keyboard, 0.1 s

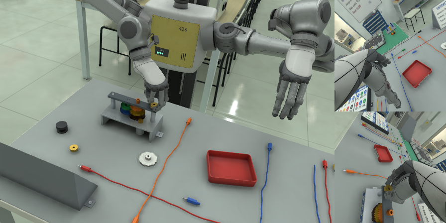R 14 524 714, -1 100 0, 65 1 -76, 16, tips 16 34 134, 25 67 135, 6 66 136, -11 46 60. L 348 402 614, 0 100 0, 27 0 96, 104, tips 9 10 133, 25 -112 135, 6 -113 135, -11 -113 131. Camera 648, 7 61 79, 99 -11 0

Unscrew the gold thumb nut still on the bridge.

R> q10 x15
